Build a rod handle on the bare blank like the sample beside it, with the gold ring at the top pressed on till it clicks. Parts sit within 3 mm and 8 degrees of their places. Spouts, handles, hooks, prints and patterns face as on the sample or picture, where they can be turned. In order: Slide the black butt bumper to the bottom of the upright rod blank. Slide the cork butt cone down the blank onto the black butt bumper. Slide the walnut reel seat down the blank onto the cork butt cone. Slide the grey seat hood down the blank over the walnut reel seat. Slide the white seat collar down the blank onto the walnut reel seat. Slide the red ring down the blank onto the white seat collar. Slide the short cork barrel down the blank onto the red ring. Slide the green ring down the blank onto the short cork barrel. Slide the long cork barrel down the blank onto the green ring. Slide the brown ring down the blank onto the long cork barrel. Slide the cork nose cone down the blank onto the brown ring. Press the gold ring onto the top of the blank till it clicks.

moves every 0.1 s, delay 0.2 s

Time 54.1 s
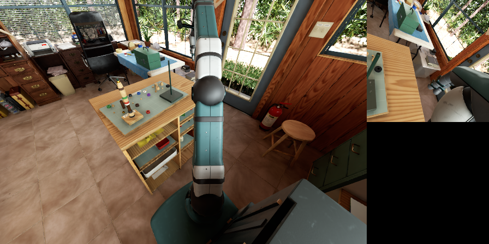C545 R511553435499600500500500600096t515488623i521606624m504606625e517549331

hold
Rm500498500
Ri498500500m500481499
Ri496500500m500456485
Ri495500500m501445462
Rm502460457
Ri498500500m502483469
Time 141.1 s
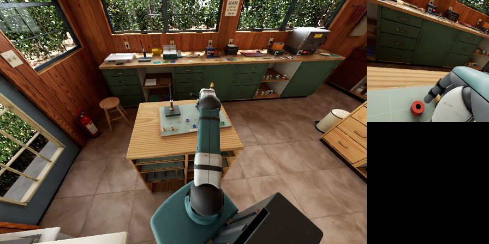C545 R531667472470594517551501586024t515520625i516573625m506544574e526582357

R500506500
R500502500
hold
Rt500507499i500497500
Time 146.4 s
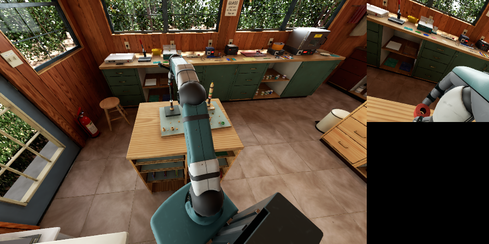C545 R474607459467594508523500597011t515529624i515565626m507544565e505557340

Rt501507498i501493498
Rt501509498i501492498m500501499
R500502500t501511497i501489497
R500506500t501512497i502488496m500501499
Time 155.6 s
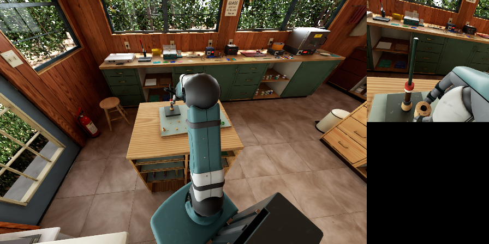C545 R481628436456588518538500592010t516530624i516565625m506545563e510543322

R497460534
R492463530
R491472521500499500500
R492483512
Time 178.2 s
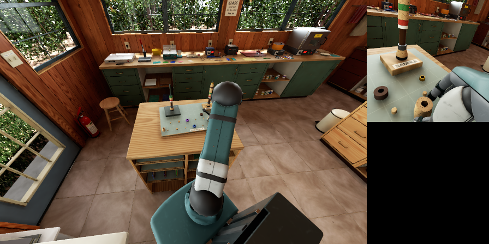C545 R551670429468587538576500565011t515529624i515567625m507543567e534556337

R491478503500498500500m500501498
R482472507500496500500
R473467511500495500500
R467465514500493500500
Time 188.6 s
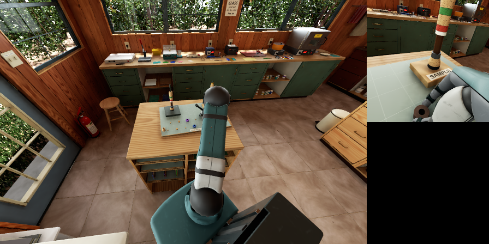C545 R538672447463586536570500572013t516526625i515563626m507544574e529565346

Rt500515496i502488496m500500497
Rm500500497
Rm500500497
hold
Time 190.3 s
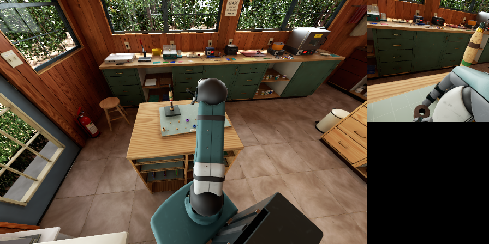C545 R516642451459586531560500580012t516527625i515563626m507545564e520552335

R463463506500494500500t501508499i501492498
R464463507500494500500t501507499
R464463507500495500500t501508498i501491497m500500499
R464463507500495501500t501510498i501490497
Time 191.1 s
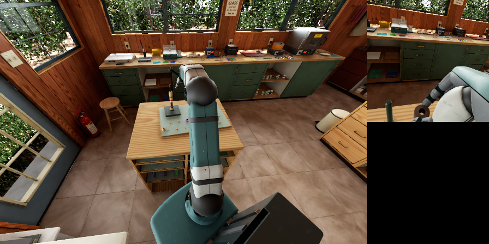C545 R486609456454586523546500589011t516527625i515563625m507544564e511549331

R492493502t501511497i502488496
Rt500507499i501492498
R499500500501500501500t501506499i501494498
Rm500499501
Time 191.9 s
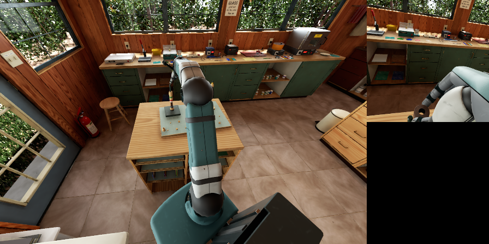C545 R479602458453586522542500591012t516527625i515563625m507545564e509550332

R494502503500499500500
R489504505500498500500
R490506505
R493505503
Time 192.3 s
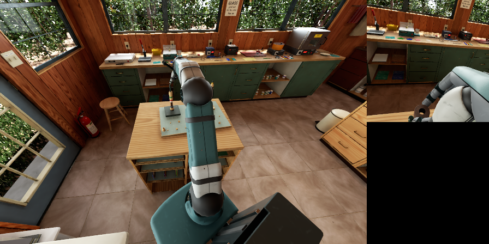C545 R478602459453586521542500591012t516527624i515563625m507544565e508551333

R497506501
R499508500
R500510500
R500509500
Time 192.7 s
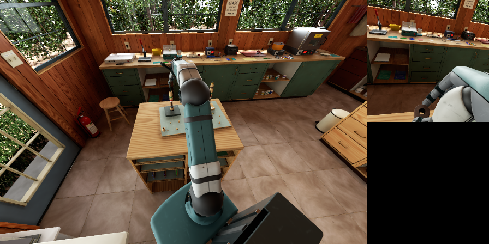C545 R475605460453586521540500591012t516527624i515563625m507544565e507553335

R500505500
Rt500508498i501492498
Rt500509498i501491498m500501499
Rt500511498i501490497m500501498
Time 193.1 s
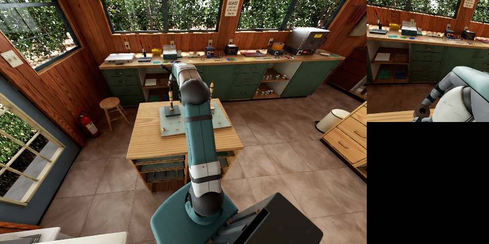C545 R475608460453586521541500591012t516527624i515563625m507544565e507553335

R500503500t501514497i502486496
R500508500t501520494i503481493
R500513501t501521494i503480493
R500521501
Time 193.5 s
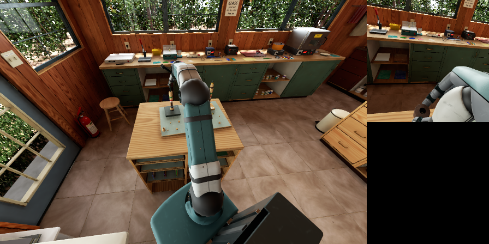C545 R475608460453586521541500591011t516527624i515562625m507545563e507553335

R500528500
R500528500
R500524501
R501519500
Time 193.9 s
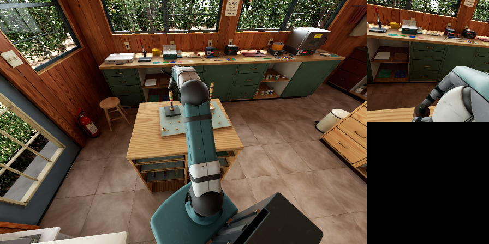C545 R474615460453585521540500591011t517527624i515562625m507545563e507554337

R501513500
R501508500
hold
hold
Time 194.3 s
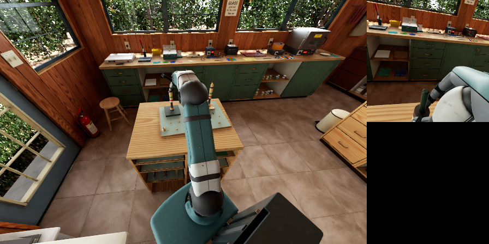C545 R474622460453585521540500591011t517527624i515562625m507545563e506555338

hold
R500502501t500511497i502490497
R500501501t499500500i500499500
Rt500498500i500502500
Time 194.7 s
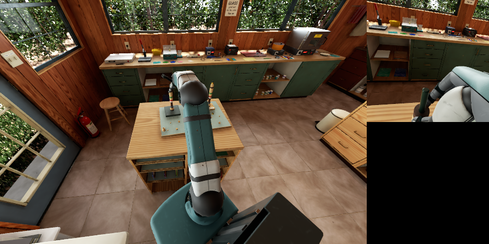C545 R475622460453585521541500591011t517527624i515562625m507545563e506555338

R500501500t500497500i500504500
Rt500493500i500510500m500500502
Rt499493500i500510500m499501504
Rt499497500i500506500m499498508
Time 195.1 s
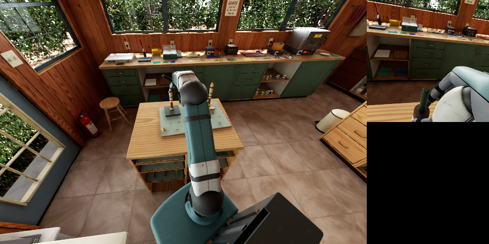C545 R475623460453586521540500591015t517524625i515564625m507545563e506555338

Rm500498508
R501500499t499502500m500499506
R506499496
R513499491500501500500t499500500i499501500
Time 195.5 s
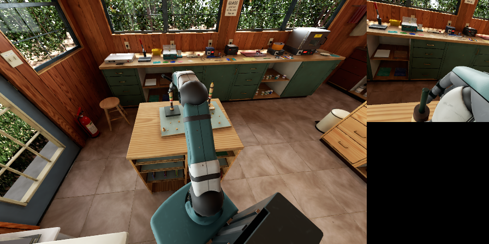C545 R475623460453586521540500591024t516519625i515573625m506543571e506555338

R519504478500502500500i500501500m500500501
R520511465500502500500i500501500
R514518457
R506524454499499499500
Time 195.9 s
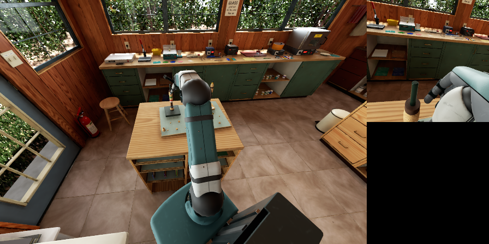C545 R479623455453586522542500591023t515520625i515573625m506544574e508551333

R499528454499497498500
R495529455499497499500
R493530455499496499500
R491531456499496499500
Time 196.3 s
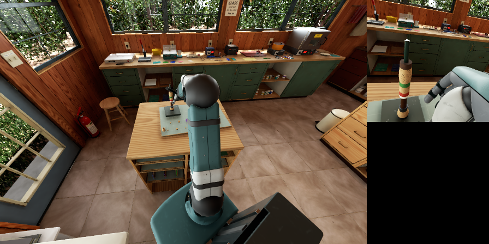C545 R483633435454586521541499591024t515520625i515574625m506544574e510543323

R488532457499495499500
R486532458499495499500
R485532461499495499500
R484530467499495499500
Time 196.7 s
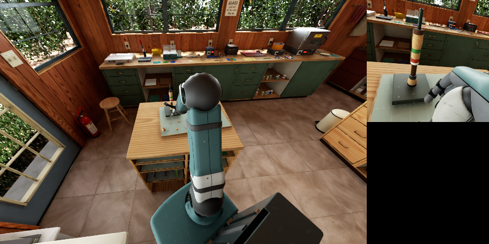C545 R480646416454587518536499593024t515520625i515574625m506544574e509541317

R486524478499496500500
R489516489499497500500
R493508496
hold
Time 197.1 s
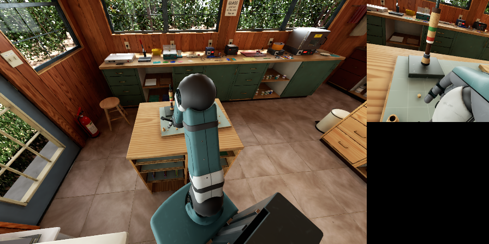C545 R474659402454587514529500596024t515520625i515574625m506544574e506542319

hold
hold
R496502502500499500500
R490505503500498500500
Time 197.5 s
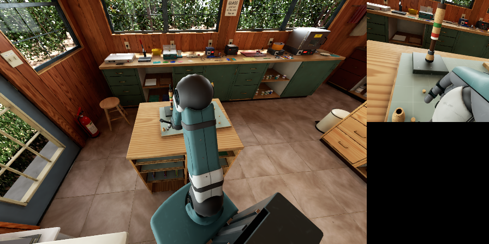C545 R472661401454588513528500596024t515520625i515574625m506544574e505542320

R482510504500497500500
R476514506500495500500
R479517505500496500500
R487517503
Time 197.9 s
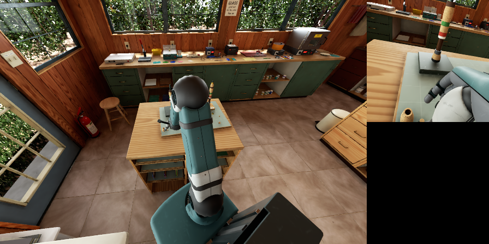C545 R466664402453588511524500597024t515520625i515574625m506544574e503544323

R494514501500499500500
R498511500
hold
hold
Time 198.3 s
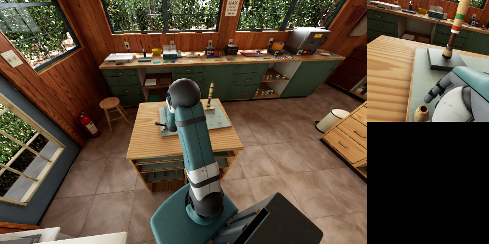C545 R461671404453588510521500598024t515520625i515574625m506544574e499549329

hold
R500500500t500506500i500495500
hold
Rt500506500i500495500
Rt500505500i500495500
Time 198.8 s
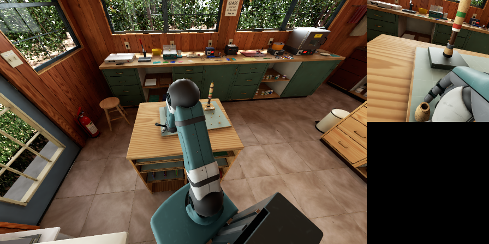C545 R461672403453588510521500598022t515521625i515573625m506543574e498550330

Rt500505500i500495500
Rt500505500i500495500
Rt500505500i500495500
Rt500502499i500497499
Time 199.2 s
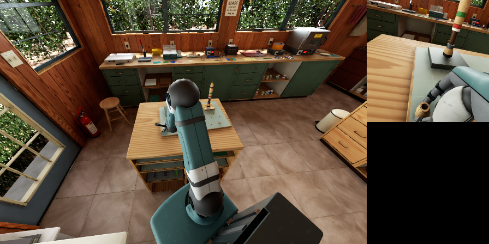C545 R461672404453588510521500598012t515528625i515566625m506544574e498550330

Rt501506498i501494498m500500498
Rt501510497i502490497m500500497
Ri501491497m500500497
Rt501511497i501490497m500500497
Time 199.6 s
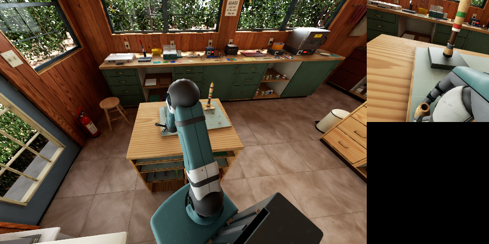C545 R461672403453588510521500598009t515530624i516564625m506544573e498550330

Rm500500497
Rm500500497
Rm500500497
R500497500
R500491500m500500497
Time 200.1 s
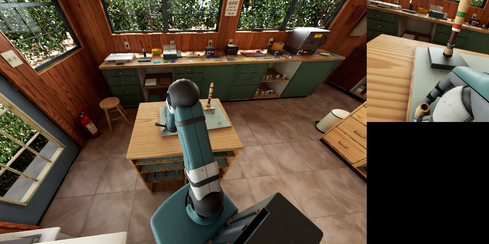C545 R461672404453588510521500598009t515530624i516564625m506544569e498550330

R501483504
R503475512500502500500m500500497
R506469521500503500500
R509464528500503500500
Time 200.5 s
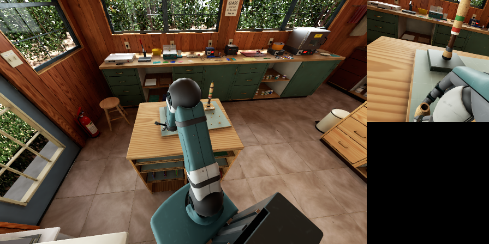C545 R462668404453588510521500598009t515530624i516564625m507544565e499548327

R511460531501504500500m500501499
R512460532501504500500
R514460532500504500500
R516460531500505500500
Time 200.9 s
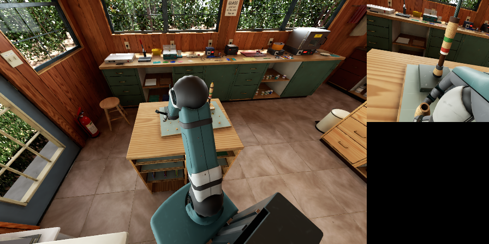C545 R465653415453588512526500597009t515530624i516564625m507544563e504544323

R517460530500505500500
R518461529500504500500
R519461529500504500500
R520461529501504500500
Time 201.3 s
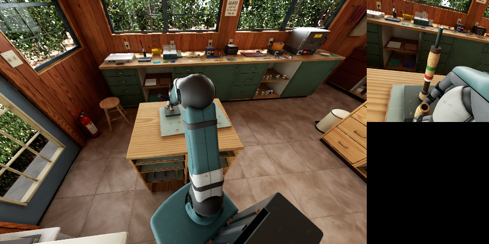C545 R471635429454588515532500595009t515530624i515564625m507545563e507543321

R518461530501504500500
R515461532500504500500
R508463533
R500467533
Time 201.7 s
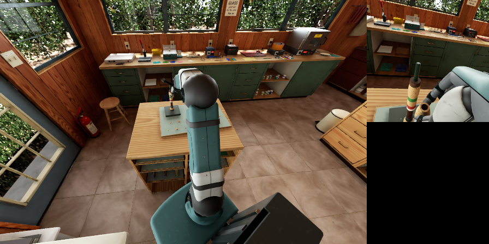C545 R479618442455588518538500593009t515530624i515564625m507545563e509543323

R495474527
R493483518
R494490509501499500500
hold
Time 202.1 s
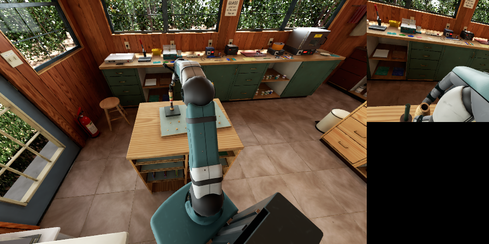C545 R480604455456588518540501592009t515530624i515564625m507545563e509549331

hold
hold
R494502503
R488504505500499500500
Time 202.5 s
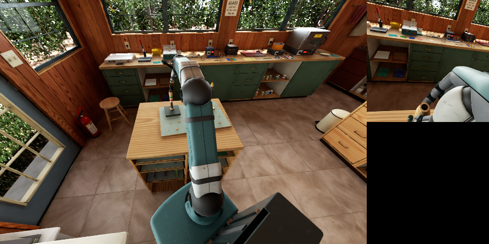C545 R478601458456588519539500592009t515530624i515564625m507545563e508551333

R488505505500498500500
R492505503
R497506501
R499508500
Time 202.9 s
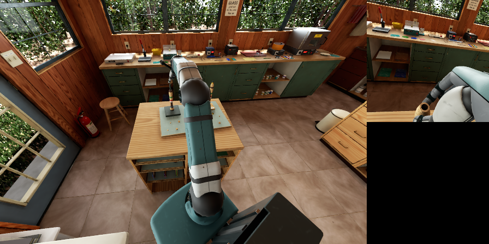C545 R475603459455588518537500593009t515530624i515564625m507545563e507553335

R500509500
R500509500
hold
R500503500
